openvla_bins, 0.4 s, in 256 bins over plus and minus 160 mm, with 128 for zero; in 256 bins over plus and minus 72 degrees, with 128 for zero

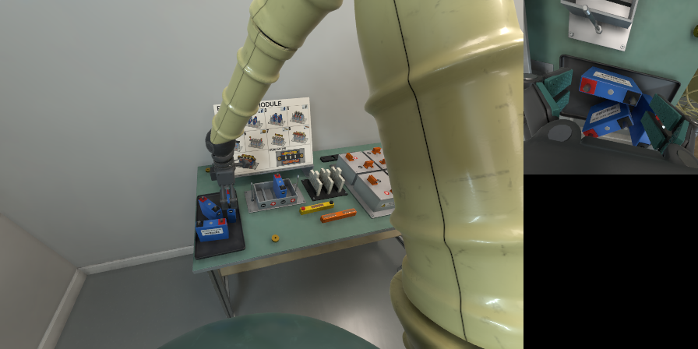R -120 77 709, 0 75 66, 15 65 -74, 112. Base. Camera 627, 0 -76 -65

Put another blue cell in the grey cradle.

128 149 146 128 128 128 255 128 128 128
